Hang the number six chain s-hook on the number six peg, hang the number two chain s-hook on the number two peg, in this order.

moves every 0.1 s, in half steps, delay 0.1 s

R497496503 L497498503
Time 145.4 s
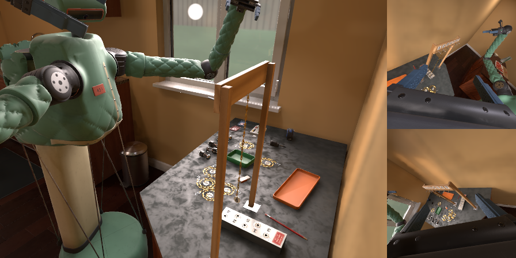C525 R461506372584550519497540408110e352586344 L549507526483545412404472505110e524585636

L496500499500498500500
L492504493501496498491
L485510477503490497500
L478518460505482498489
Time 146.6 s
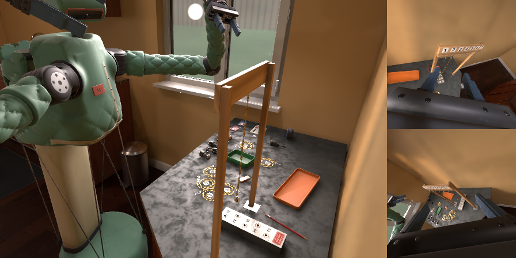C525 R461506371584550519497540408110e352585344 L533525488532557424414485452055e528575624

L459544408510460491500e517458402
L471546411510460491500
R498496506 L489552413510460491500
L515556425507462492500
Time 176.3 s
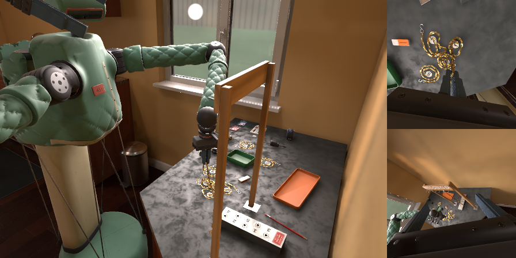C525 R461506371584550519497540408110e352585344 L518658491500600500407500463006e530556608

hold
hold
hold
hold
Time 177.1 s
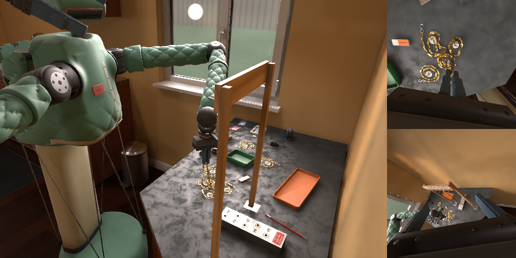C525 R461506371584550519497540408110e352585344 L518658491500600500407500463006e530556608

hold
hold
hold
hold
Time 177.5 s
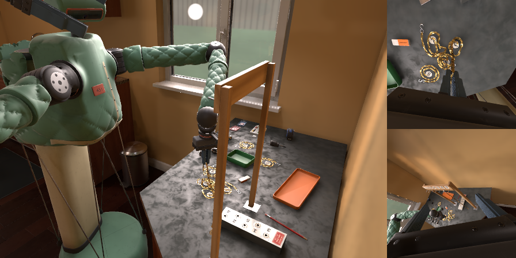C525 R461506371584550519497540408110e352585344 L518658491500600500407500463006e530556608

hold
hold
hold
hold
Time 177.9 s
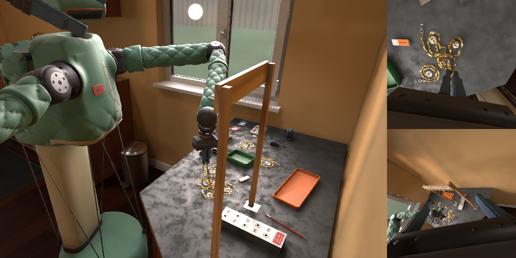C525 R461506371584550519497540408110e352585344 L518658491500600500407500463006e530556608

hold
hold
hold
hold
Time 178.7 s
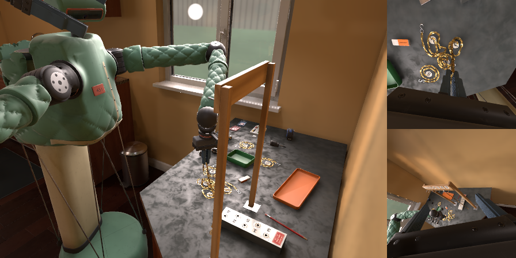C525 R461506371584550519497540408110e352585344 L518658491500600500407500463006e530557608

L477510492
L469516486
L458524482
L454530481
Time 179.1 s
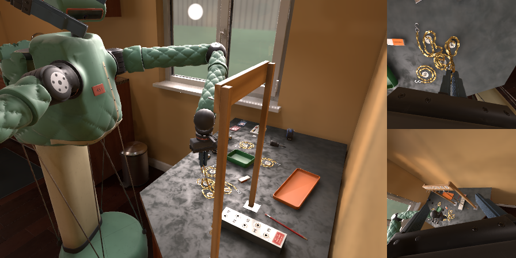C525 R461506371584550519497540408110e352585344 L513661488501600500407501463006e530559604

L449534481e503528452
L451534482499498502500e502526454
L451534484
L454534485
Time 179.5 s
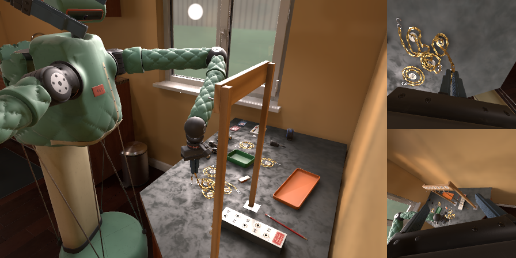C525 R461506371584550519497540408110e352585344 L503668484500600500407500463006e531563596

L455538488
L457538489
L457538489
L459538491
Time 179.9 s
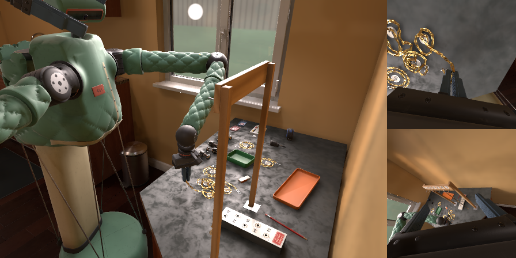C525 R461506371584550519497540408110e352585344 L494677481500600500407500462006e531570589

L459538491
L459536491
L457530489e494526453
L457524489e494522457
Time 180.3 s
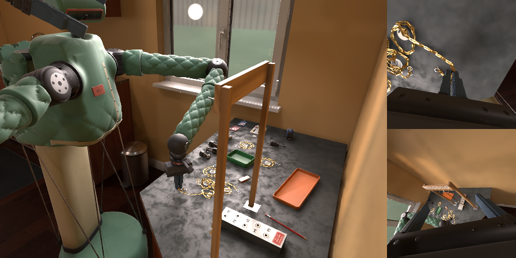C525 R461506371584550519497540408110e352585344 L486685478500600500407500463006e530576583

L459516489
L460510492
L470506495
L480502497
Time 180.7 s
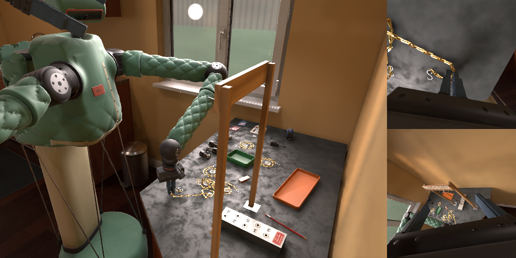C525 R461506371584550519497540408110e352585344 L478688476500600500407500462006e529579577

hold
hold
L499498502
hold
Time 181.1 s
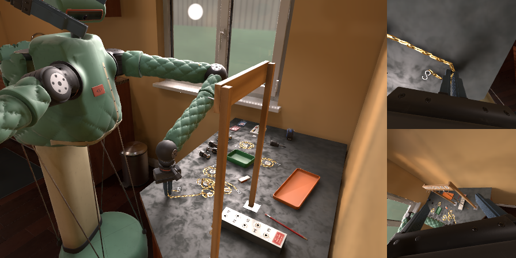C525 R461506372584550519497540408110e352585344 L476689475500600500407500463006e529579577

L497498501
L493498502
L487498500
L477498498500502500500
L467500496
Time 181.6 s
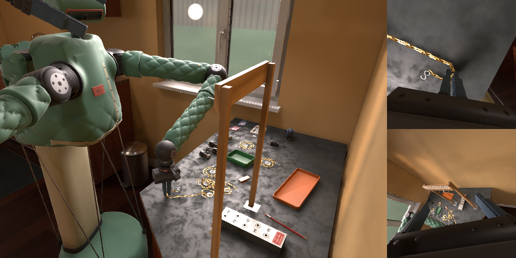C525 R461506371584550519497540408110e352585344 L474689475500600500407500463006e529580575

L461500496
L463500497
L471500498501500498500
L481500499501500498518
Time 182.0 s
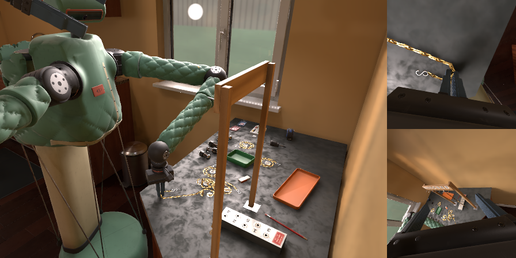C525 R461506371584550519497540408110e352585344 L467690474500600500407500463006e528582571

L489498500
hold
hold
hold
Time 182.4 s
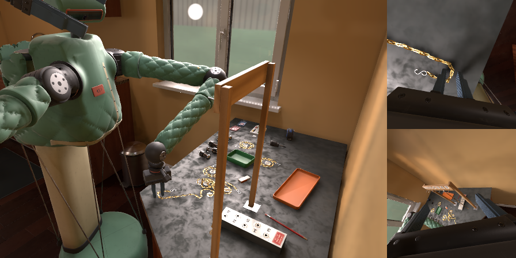C525 R461506372584550519497540408110e352585344 L466690474500600500407500463024e528582570

hold
L500486500
L500474500499498502500e501486498
L506464507499490502500e503482510
L515460512500480500500e506480519
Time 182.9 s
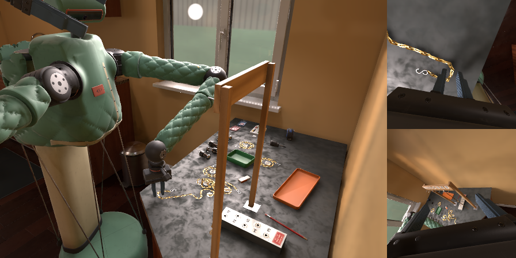C525 R461506371584550519497540408110e352585344 L467686473500600500407500462024e528579571

L524472517500468500500
L530486522498458499500
L532498524500454500500
L535500526500452500500
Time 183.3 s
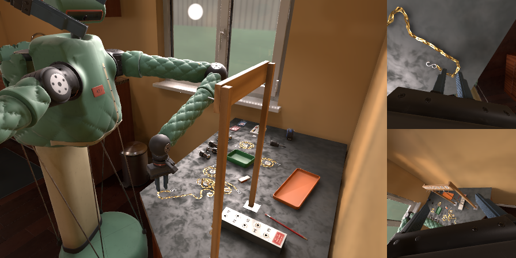C525 R461506372584550519497540408110e351584343 L472682477500600499419499441024e530579580

L535500521500454500500
L534500523500454500476e501512532
L532500522500454500500e502506530
L534500523500452500500
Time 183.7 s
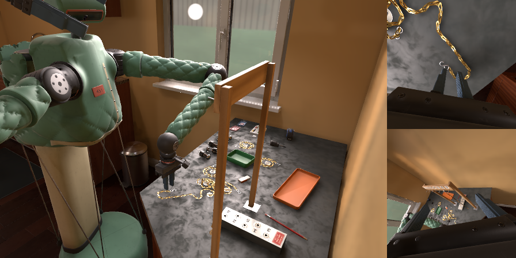C525 R461506371584550519497540408110e352585344 L479683481499600500443500418016e530581588

L534500523500452500500
L534498523501454498500
L533500525501454498500
L533500525500452500500
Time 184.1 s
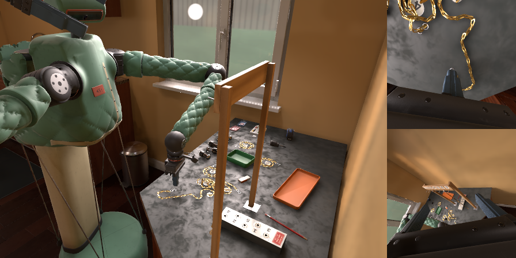C525 R461506372584550519497540408110e352585344 L486683486500600500473500404000e530583596

L532500522500454500500
L532498522500454500500e498510529
L532500522500454500500e497508525
L534500523500454500500e497506525
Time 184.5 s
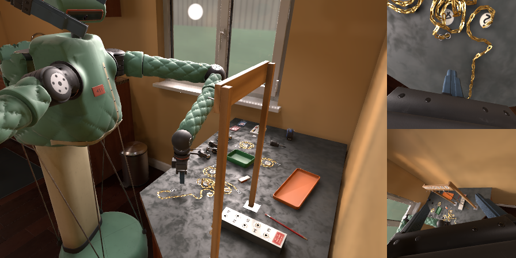C525 R461506372584550519497540408110e352585344 L493683490500600500506500400000e530585604

L534500523500454500500e496516528
L534498523501454498500e496516528
L530498522501458498500e496514522
L524498517500464500500e497508514
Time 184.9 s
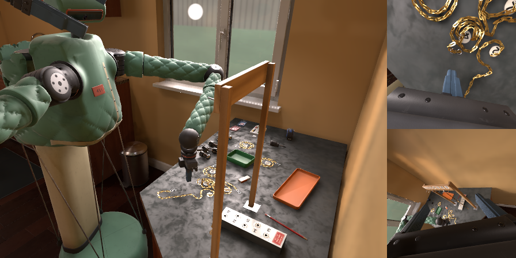C525 R461506372584550519497540408110e352585344 L500684494500600500538500408000e529587611

L516500514500474500500
L509498510498484499500
L504498506
L501498503500498500500
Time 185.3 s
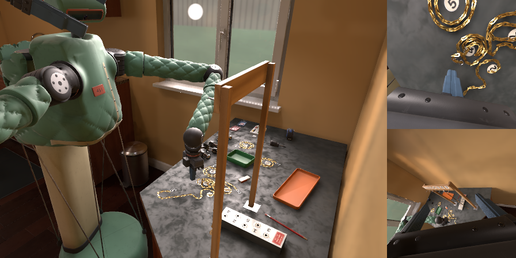C525 R461506371584550519497540408110e352585344 L504684497500600500553500415000e528588614

hold
hold
L499502502
L499508504
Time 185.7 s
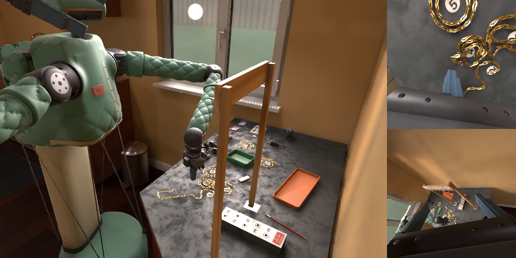C525 R461506371584550519497540408110e352585344 L504684496500600500553500415000e528588614

L499518504
L500522504
L502522505500498500500
L506516507
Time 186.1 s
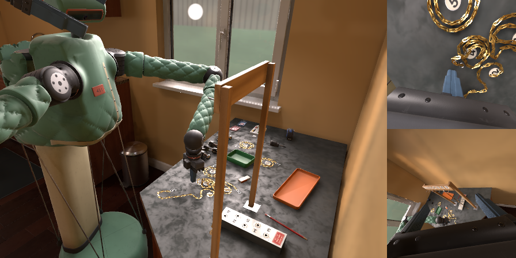C525 R461506372584550519497540408110e352585344 L504688497500600500553500415000e528591614

L509508510
L511500510
L509498510
L508496507
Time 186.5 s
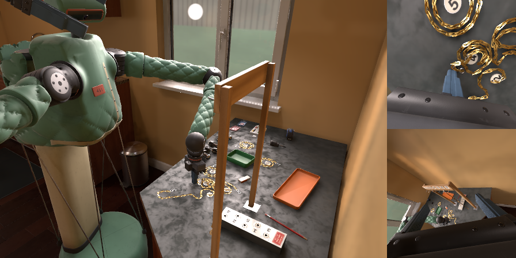C525 R461506372584550519497540408110e352585344 L506690498500600500554500416000e528591615

L504498506
hold
L499498502
hold
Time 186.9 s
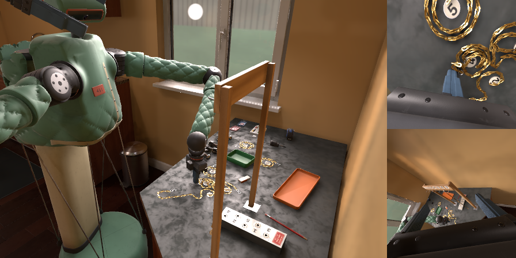C525 R461506371584550519497540408110e352585344 L507690499500600500554500416000e528591616

hold
L494488500
L487478495498500499510
L471468485498504499500e506484472
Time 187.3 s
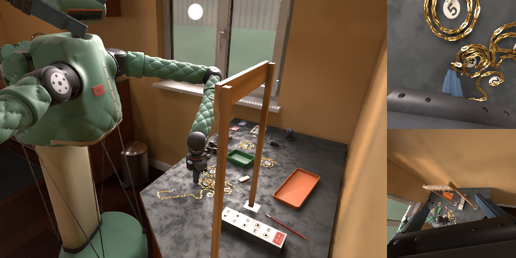C525 R461506372584550519497540408110e352585344 L507689499500600500554500416000e528591616

L456466475500506500525e507488458
L438474465501512498500e507496441
L427486456500516500511e505508429
L423494455500516500500
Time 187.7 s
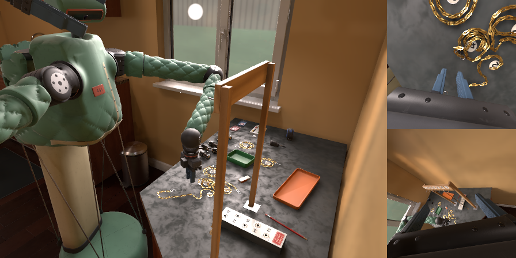C525 R461506371584550519497540408110e352585344 L497684493501600500549499413034e529589606

L429496461500514500504
L448496474500510500500
L468496484500508500500
L487496495
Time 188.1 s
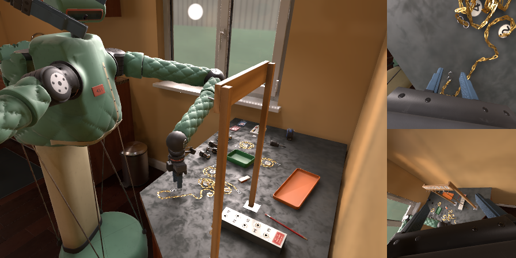C525 R461506371584550519497540408110e352585344 L485683485500600500541500409040e529591597

hold
hold
L497498501
hold
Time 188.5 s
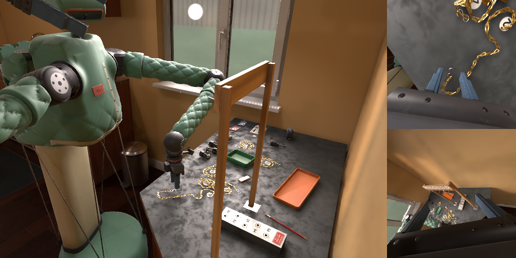C525 R461506372584550519497540408110e352585344 L484683485500600500540500408040e529591596

hold
L499500502500500500483
L499504502
L497506501
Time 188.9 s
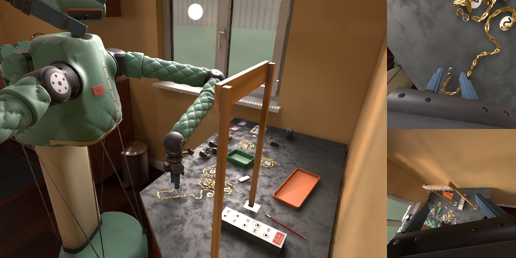C525 R461506371584550519497540408110e352585344 L484684484500600500540500408023e529591596

L497506501
L497508501
L499508502
L499508502497500501500
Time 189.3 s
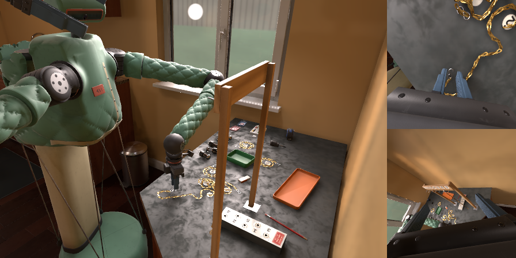C525 R461506371584550519497540408110e352585344 L484686484500600500540500408023e529593595

L499506502
L499508504
L497506501
L497506501
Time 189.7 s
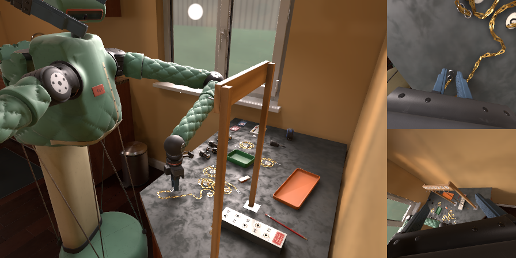C525 R461506372584550519497540408110e352585344 L484688484500600499540499408023e529594596

L499506502
L499506502e500500489
L499504502e500500489
L497502501
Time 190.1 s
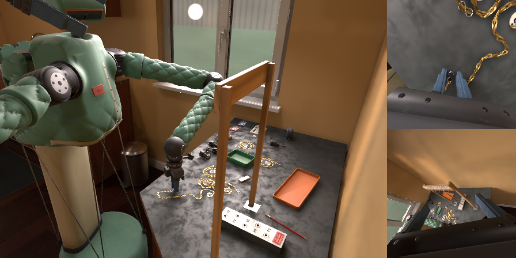C525 R461506371584550519497540408110e352585344 L484690484500600499540499408023e529594596

L497504503
L499504502
L499506502
L499498502
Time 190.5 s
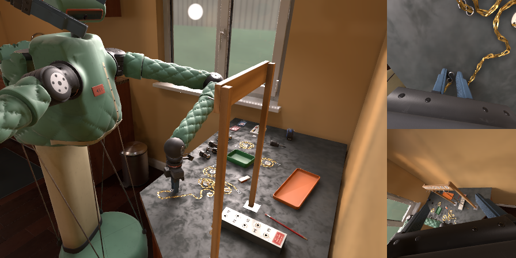C525 R461506372584550519497540408110e352585344 L484690484500600499540500408023e528595595

hold
hold
hold
hold
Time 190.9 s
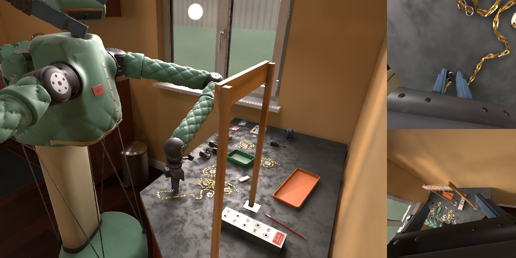C525 R461506371584550519497540408110e352585344 L484690484500600499540500408023e528595596

hold
L499498502500500500477
hold
hold
hold
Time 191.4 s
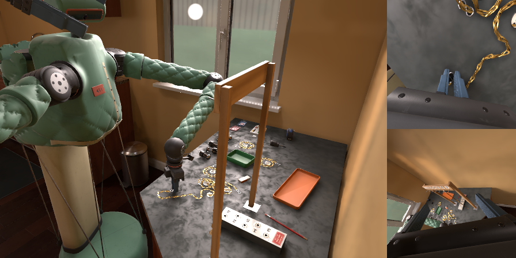C525 R461506371584550519497540408110e352585344 L484690484500600500540500408012e528595596

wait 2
L497490501
L497480501
L499464502
L501450503499502497500
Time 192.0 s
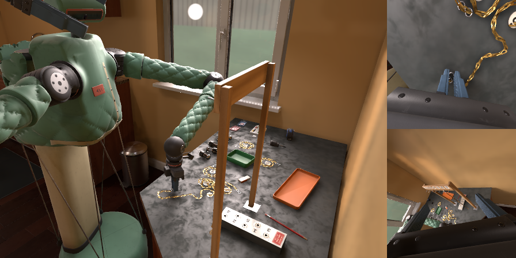C525 R461506371584550519497540408110e352585344 L484687484500600499540500408012e529593596

L504434501500504494500
L507418498499508491500e508444490
L513400494499514485500e509422482
L515386493497518480500e507412486
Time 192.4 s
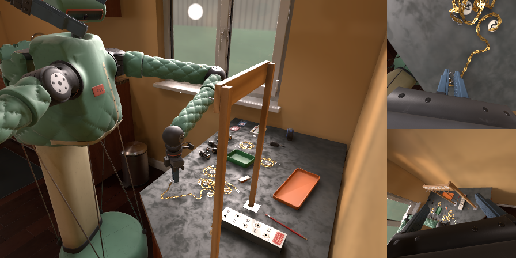C525 R461506372584550519497540408110e352585344 L486671483506600498534496406012e530581596

L517380494498520478500e504408484
L520376492496520475500e500406487
L520376492496520475500e497406490
L520372492496520475500e493406491
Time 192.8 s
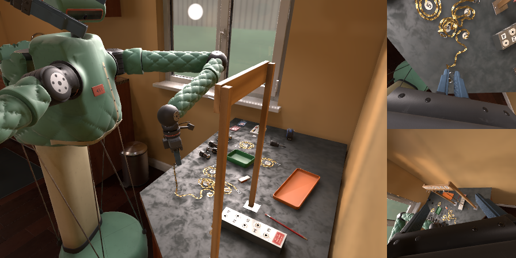C525 R461506371584550519497540408110e352585344 L490647481522597494520489403012e531561595

L520374492496520475500e491410497
L520376492496520475500e487412500
L518378492496520477500e485412507
L520376492496520477500e480414508
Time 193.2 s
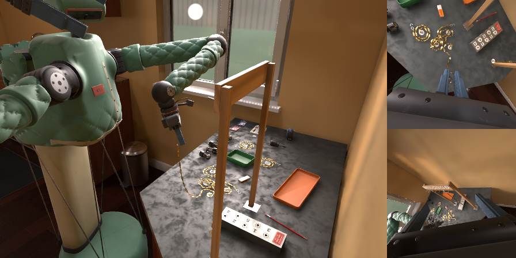C525 R461506371584550519497540408110e352585344 L494622479537592487503485401012e528542596

L520372492496520475500e480416514
L520372492496522475500e477424515
L520376492496520475500e477430517
L521374491496520475500e475430521
